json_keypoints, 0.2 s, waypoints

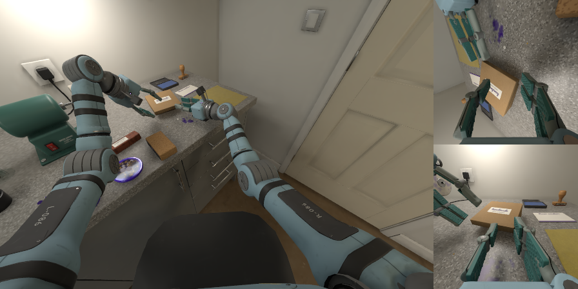R 663 111 51, 61 77 -17, 78 -62 -2, 32. L 625 220 72, 54 -36 -76, -52 56 -64, 61. Camera 100 -4 383, 69 -4 -72, -6 -100 0
{"right": {"points": [590.2, 18.7, 71.5, 643.1, 127.6, 51.1, 683.6, 95.4, 50.0]}, "left": {"points": [560.5, 263.7, 163.2, 604.3, 242.8, 46.2, 646.3, 197.3, 97.8]}}

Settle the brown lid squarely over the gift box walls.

{"right": {"points": [585.4, 23.7, 69.5, 637.5, 132.8, 48.5, 678.3, 101.0, 48.0]}, "left": {"points": [559.8, 241.7, 162.6, 597.4, 222.9, 43.2, 647.7, 183.8, 92.3]}}
